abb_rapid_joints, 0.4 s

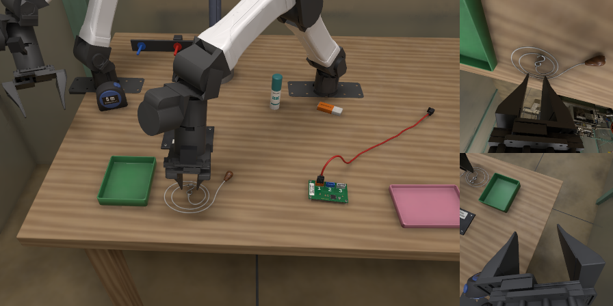R joints -43 -30 146 44 50 110, 310 -342 121, 64 29 -71, 51 -85 12, 75. L joints 42 40 69 50 103 44, 436 -25 37, 40 -5 -91, -6 100 -8, 28. Camera 938 80 650, -69 -3 -72, -4 100 -1
T_ROB_R: MoveAbsJ [-43.4,-30.2,145.8,43.9,49.6,110.2], vmax, fine, tool0;
T_ROB_R: g_MoveTo 75.0;
T_ROB_L: MoveAbsJ [41.9,40.4,69.2,50.3,103.3,43.7], vmax, fine, tool0;
T_ROB_L: g_MoveTo 28.1;

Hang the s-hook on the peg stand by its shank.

T_ROB_L: MoveAbsJ [41.9,40.5,69.3,49.7,103.3,43.7], vmax, fine, tool0;
